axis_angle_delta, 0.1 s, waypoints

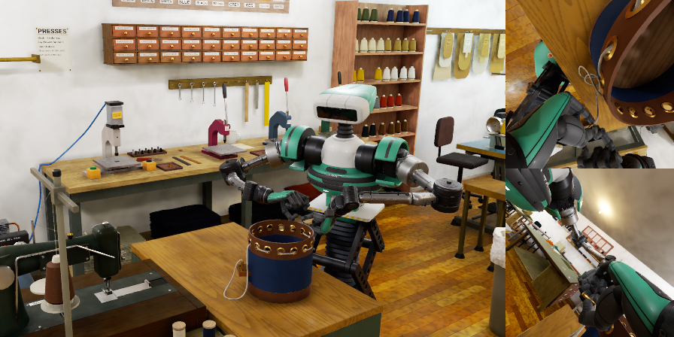R 357 -6 1053, 4 73 -68, -20 67 71, 17, tips 17 25 106, 17 69 108, 7 43 74, -10 41 65, -22 39 59. L 387 19 1042, -12 -99 -12, 13 -14 98, 0, tips 15 -37 124, 16 -56 126, 7 -45 63, -10 -43 56, -22 -42 51. Base. Camera 2010 835 1708, -81 -52 -25, -54 84 2

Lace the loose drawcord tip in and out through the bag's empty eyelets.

right position: -2.1 -2.7 1.9; rotation: -0.52 -0.12 0.84 0.6; gripper: 1.8; thumb: 0.0 0.0 0.0; index: 0.0 0.0 0.1; middle: 0.0 0.0 0.0; ring: 0.0 0.0 0.0; little: 0.1 0.0 0.0
left position: 0.0 0.0 0.0; rotation: 0.28 -0.88 -0.38 0.2; gripper: 0.0; thumb: 0.1 -1.1 -0.3; index: 0.2 1.0 -0.4; middle: 0.0 0.0 0.0; ring: 0.0 0.0 0.0; little: 0.1 0.2 0.1
base: 0.0 0.0 0.0
